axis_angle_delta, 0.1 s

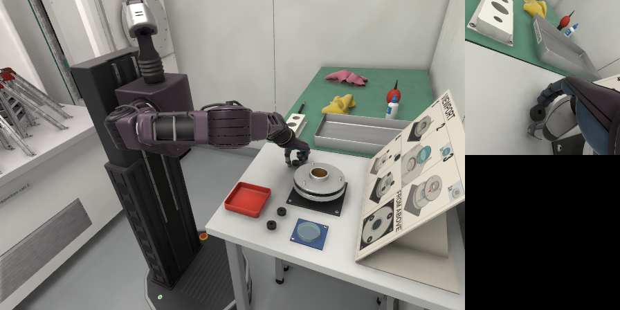R 432 171 876, 0 -1 -100, 59 81 0, 38, tips 12 14 104, 20 65 106, 6 65 105, -8 33 51, -18 34 46. Base. Camera 647 -600 1432, -43 72 -54, 88 46 -10

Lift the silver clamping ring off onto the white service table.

position: 0.0 0.0 0.0; gripper: 3.8; thumb: 0.0 -0.1 0.0; index: 0.0 0.0 0.0; middle: 0.0 0.1 0.0; ring: 0.0 0.0 0.3; little: 0.1 -0.1 0.3
base: 0.0 0.0 0.0
